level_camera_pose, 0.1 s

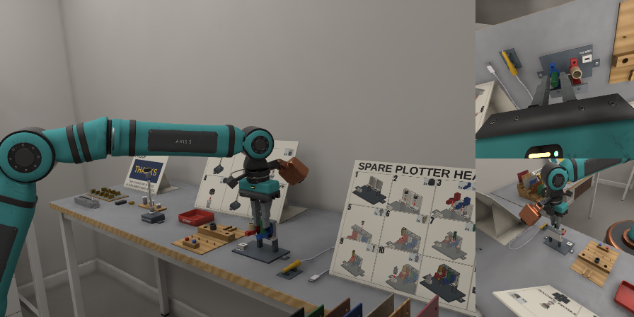R 37 386 1112, 1 100 1, -70 0 71, 22. Camera 491, -1 18 98, 100 8 0
R509597528501600501430500571022

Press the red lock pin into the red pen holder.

R509594528
